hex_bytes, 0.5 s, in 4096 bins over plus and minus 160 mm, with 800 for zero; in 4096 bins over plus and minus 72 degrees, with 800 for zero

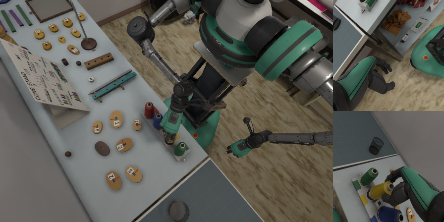R 83 774 247, 0 100 1, -36 1 -93, 34, tips 15 20 124, 24 69 126, 6 69 125, -10 42 56, -22 42 51. L 452 982 233, 30 94 14, 86 -33 37, 30, tips 15 -24 124, 24 -69 125, 7 -69 126, -10 -40 66, -22 -39 59. Base. Camera 1698, 7 91 41, 100 -7 0

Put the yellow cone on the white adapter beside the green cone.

801809984800800800CB7800800800800800800800800800800800800800800800800800800800800800ADC800800800800800800800800800800800800800800800800800800
